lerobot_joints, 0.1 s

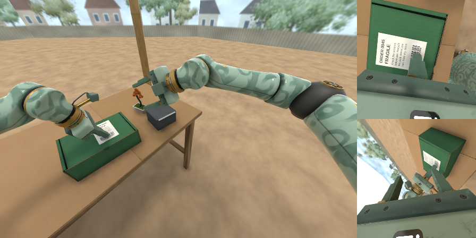R joints 109 33 -82 100 -99 41 96, 630 31 954, 35 82 -46, -45 -29 -85, 70. L joints 104 52 -82 105 -120 86 -32, 604 199 820, 25 -28 -93, -86 -50 -8, 0. Torso joints 138. Base. Head -12 42. Camera 248 -17 1173, 73 -16 -67, -21 -98 0
{"right_j1.pos": 108.7, "right_j2.pos": 33.4, "right_j3.pos": -82.1, "right_j4.pos": 99.9, "right_j5.pos": -99.4, "right_j6.pos": 40.6, "right_j7.pos": 96.3, "right_grip.pos": 64, "left_j1.pos": 103.6, "left_j2.pos": 51.6, "left_j3.pos": -82.2, "left_j4.pos": 104.9, "left_j5.pos": -119.7, "left_j6.pos": 85.6, "left_j7.pos": -32.3, "left_grip.pos": 0, "t1.pos": 137.9, "forward.pos": 0.0, "left.pos": 0.0, "turn_left.pos": 0.0, "pan.pos": -12.1, "tilt.pos": 42.0}

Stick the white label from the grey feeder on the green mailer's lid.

{"right_j1.pos": 108.6, "right_j2.pos": 33.4, "right_j3.pos": -82.1, "right_j4.pos": 99.9, "right_j5.pos": -99.4, "right_j6.pos": 40.6, "right_j7.pos": 96.3, "right_grip.pos": 64, "left_j1.pos": 105.1, "left_j2.pos": 51.7, "left_j3.pos": -81.7, "left_j4.pos": 104.9, "left_j5.pos": -119.0, "left_j6.pos": 87.3, "left_j7.pos": -33.0, "left_grip.pos": 0, "t1.pos": 138.0, "forward.pos": 0.0, "left.pos": -0.1, "turn_left.pos": 0.0, "pan.pos": -12.0, "tilt.pos": 42.0}
